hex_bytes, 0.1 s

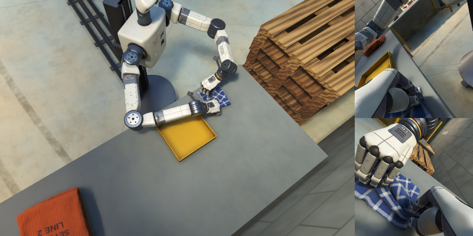R 232 1175 577, 18 98 9, 87 -21 44, 0, tips 15 40 124, 23 52 126, 4 44 124, -12 47 122, -28 49 109. L 191 1180 717, -10 99 -4, 89 11 44, 0, tips 15 -43 125, 23 -53 126, 5 -50 127, -13 -48 122, -28 -50 109. Base. Camera 2006, 2 91 40, 100 -2 0

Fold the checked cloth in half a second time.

7FF8177EB7FE7FB81EFFF8008008008008008008008008008008008008008008007FB80D7E6800800800FFF800800800800800800800800800800800800800800800800800800
